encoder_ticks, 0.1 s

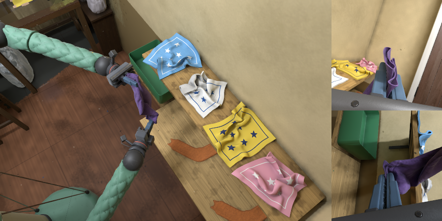R joints 8 10 -21 105 -143 32 58, 797 -9 1041, 79 59 -18, 6 22 97, 3. L joints 59 50 -77 103 26 31 -130, 797 74 1274, 28 -92 28, -96 -26 11, 4. Torso joints 930. Base. Camera 624 -424 2079, 23 37 -90, 83 -55 -2
2138,2157,1814,3248,421,2412,2710,3,2718,2613,1172,3217,2347,2399,568,4,930,0,0,2048

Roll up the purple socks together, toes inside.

2136,2157,1809,3246,417,2401,2700,0,2725,2604,1170,3210,2321,2427,559,4,930,0,0,2048
